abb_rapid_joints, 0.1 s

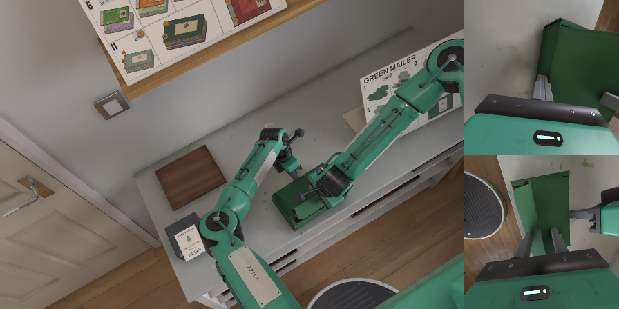R joints 100 15 -125 115 69 -59 15, 487 -27 138, 24 1 -97, 97 4 24, 41. L joints 73 9 -97 62 102 -77 -37, 604 -20 69, -33 -18 -93, -94 -4 34, 0. Torso joints 731. Base. Camera 181 282 1186, 48 -12 -87, -47 -87 -14
T_ROB_R: MoveAbsJ [100.2,14.6,-125.3,114.7,68.8,-58.9,14.9], vmax, fine, tool0;
T_ROB_R: g_MoveTo 41.0;
T_ROB_L: MoveAbsJ [72.8,9.4,-96.8,61.8,101.6,-77.4,-36.8], vmax, fine, tool0;
T_ROB_L: g_MoveTo 0.0;
Set_torso [731.4];
Set_base [0.0,0.0,0.0];

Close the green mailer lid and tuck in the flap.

T_ROB_R: MoveAbsJ [98.9,12.6,-128.1,117.5,54.8,-62.3,26.3], vmax, fine, tool0;
T_ROB_R: g_MoveTo 40.1;
T_ROB_L: MoveAbsJ [72.6,9.3,-96.8,61.7,101.6,-77.4,-36.9], vmax, fine, tool0;
T_ROB_L: g_MoveTo 0.4;
Set_base [0.0,0.1,0.0];
